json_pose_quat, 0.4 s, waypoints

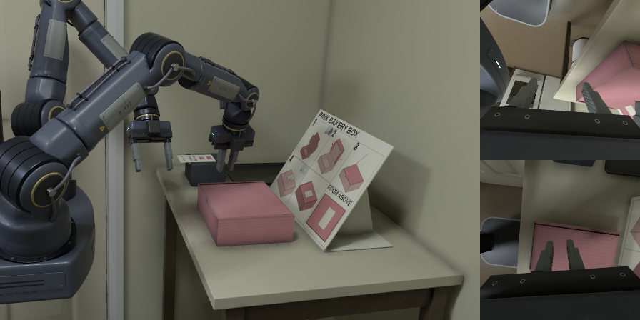R 529 171 136, -6 31 -95, 98 20 1, 22. L 337 177 139, 7 -56 -82, 98 20 -5, 76. Base. Camera 148 -1194 587, 28 91 -29, 96 -28 6
{"right": {"position": [0.529, 0.171, 0.136], "rotation": [0.120, -0.623, -0.766, -0.102], "gripper": 0.022}, "left": {"position": [0.337, 0.177, 0.139], "rotation": [0.214, 0.597, 0.745, -0.206], "gripper": 0.076}, "base": [0.000, 0.000, 0.000]}

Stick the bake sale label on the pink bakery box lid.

{"right": {"position": [0.530, 0.170, 0.136], "rotation": [0.121, -0.624, -0.766, -0.101]}, "left": {"rotation": [0.213, 0.596, 0.746, -0.207]}, "base": [-0.054, -0.010, 0.094]}
